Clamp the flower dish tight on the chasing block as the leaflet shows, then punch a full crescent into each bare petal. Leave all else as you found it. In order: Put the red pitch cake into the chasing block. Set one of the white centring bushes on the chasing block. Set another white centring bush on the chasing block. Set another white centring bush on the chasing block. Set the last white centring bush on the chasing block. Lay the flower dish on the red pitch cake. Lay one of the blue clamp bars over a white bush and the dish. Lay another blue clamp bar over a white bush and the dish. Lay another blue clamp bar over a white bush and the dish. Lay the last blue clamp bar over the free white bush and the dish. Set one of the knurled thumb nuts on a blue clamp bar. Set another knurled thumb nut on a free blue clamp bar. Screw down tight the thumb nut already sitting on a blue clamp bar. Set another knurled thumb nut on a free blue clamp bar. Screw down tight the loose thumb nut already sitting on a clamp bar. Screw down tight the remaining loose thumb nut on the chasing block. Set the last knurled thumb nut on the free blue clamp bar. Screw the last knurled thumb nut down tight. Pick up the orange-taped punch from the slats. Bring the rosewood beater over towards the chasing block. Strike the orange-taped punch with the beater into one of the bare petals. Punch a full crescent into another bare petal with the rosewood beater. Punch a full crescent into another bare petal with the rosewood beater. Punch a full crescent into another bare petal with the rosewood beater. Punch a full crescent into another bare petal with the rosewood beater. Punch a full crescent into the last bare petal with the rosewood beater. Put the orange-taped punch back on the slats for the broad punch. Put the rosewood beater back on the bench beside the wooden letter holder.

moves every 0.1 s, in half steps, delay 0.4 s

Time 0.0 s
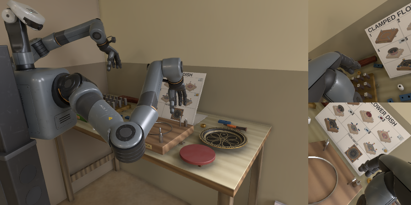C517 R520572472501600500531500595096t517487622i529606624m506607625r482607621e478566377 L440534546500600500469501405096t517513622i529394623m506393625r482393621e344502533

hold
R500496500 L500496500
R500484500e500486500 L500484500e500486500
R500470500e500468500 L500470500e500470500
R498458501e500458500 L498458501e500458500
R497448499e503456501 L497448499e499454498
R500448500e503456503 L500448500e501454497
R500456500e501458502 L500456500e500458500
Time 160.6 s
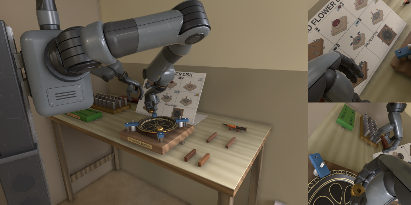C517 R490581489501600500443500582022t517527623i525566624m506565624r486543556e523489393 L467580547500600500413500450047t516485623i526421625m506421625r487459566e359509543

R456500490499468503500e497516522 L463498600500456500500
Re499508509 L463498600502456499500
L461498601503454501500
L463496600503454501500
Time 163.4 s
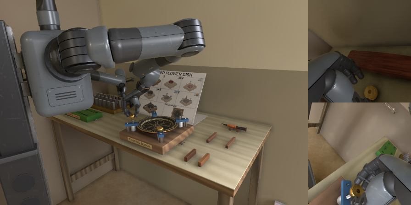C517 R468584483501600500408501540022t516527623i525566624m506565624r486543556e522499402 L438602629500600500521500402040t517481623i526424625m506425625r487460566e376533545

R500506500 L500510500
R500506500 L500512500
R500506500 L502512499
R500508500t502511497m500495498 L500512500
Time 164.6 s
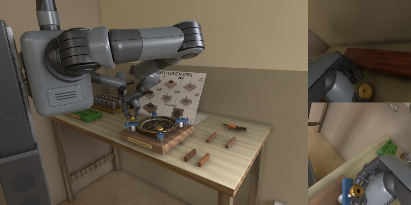C517 R468586484502600499408502540022t516528623i525566624m506565624r486543556e522500403 L438607629501600501521501402041t517482623i526424625m506424624r487460567e378536544

R502494495513500512500
R502494495510500511500
R501496497506500506500
hold
hold
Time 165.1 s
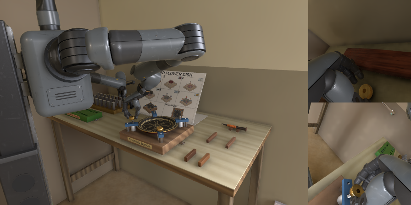C517 R468586484497600504408496540022t517528623i525566624m506565624r486543556e523502400 L438607630501600501521501402041t517482623i526424625m506424624r487460567e378536544

hold
L500500500
R500504500499500498500 L500504500
R500508500499500496500 L500508500
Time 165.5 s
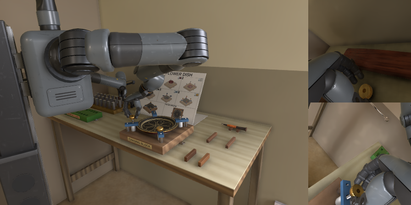C517 R468585483492599509409489539022t517528623i525566624m506565624r486543556e524505396 L438607629501600501521501402041t517482623i526424625m506424624r487460567e378536544

R500508500 L500510500
R500506500 L500510500
R499506498 L500510500
R499506498 L500512500
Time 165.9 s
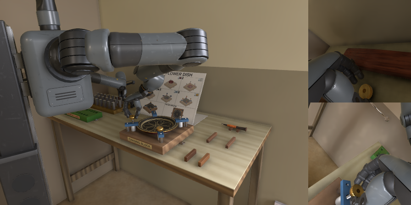C517 R468585483493599509409490540022t517528623i525566624m506565624r486543556e524505396 L438607629501600501521501402041t517482623i526424625m506424624r487460567e378536544

R499500498 L500496500
hold
L500492500
hold
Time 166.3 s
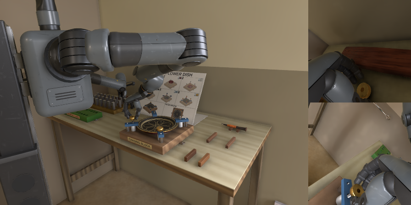C517 R468586484494599508409491540022t517528623i525567624m506565624r486543556e524505397 L438609630501600501521501402041t517482623i526424625m506424624r487460567e379537544

R500500500t502510498
hold
R499500498 L500502500
L500508500
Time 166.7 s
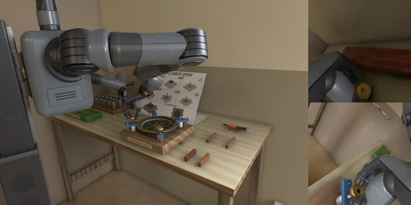C517 R468586483494599508409491540022t517528623i525567624m506565624r486543556e524505397 L438609630501600501521501402041t517482623i526424625m506424624r487460567e379537544

R501500497499500498500 L500510500498502501500
R501502497 L500510500
R501502497501500497500
R500502500
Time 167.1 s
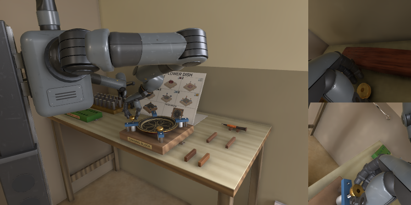C517 R468586483494599508409491540022t517527623i525567624m506565624r486543556e524505397 L438609630501600501521501402041t517482623i526424625m506424624r487460567e379537544

R500504500
R500508500
R500512500
R500512500
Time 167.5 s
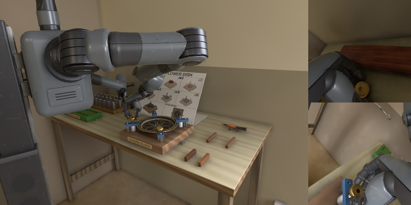C517 R468586483495600508408492540022t517527623i525567624m506565624r486543556e524505397 L438611630500600500520500402041t517482623i526424625m506424624r487460567e380538543

R500510500
hold
hold
Rt500507499i500496499m500497499 Lt500496500i500504500m500504500
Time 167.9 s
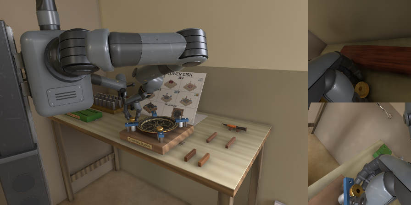C517 R468588483496600508408493540022t517527623i525567624m506565624r486543556e524505397 L438611630500600500520500402041t517482623i526424625m506424624r487460567e380538543

Rt500502500i500499500m500499500 Lt500491500i499509500m500509500
Rt500499500i500501500m500501500 Lt500488500i499512500m500512500
Rt500499500i500501500m500501500 Lt500489500i499510500m500511500
Rt500498500i500502500m500502500 Lt500498499i500500499m500500499r500500499
Rt500497500i500503500m500503500 Lt501495498i500501499m500499499r500500497
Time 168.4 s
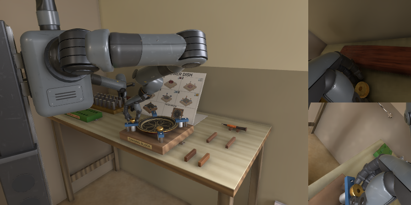C517 R468589483496600509408493540022t517528623i525567624m506565624r486543556e524506397 L438611630500600500520500402040t517482623i526425625m506425624r487460567e380538543

Rt500493500i501507500m500508500r500499502 Lt502489497i500503499m500501498
Rt500488500i501512500m500513500r500499505 Li500505499m500503499r500500497
Rt500487500i501512500m500513500r500499505 Lt501490497i499508498m500506498r500500497
Rm500509500r500499505 Lt501490498m500507498r500500497
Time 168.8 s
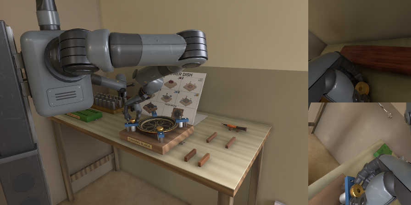C517 R468589483496600509408493540026t517526623i525569625m506567624r486543556e524506397 L438611630500600500520500402023t516474624i525434625m506435625r487460567e380538543

Rr500499505 Lr500500497
Rr500499505 Lr500500497
Lt501488497m500504499
Lr500499497
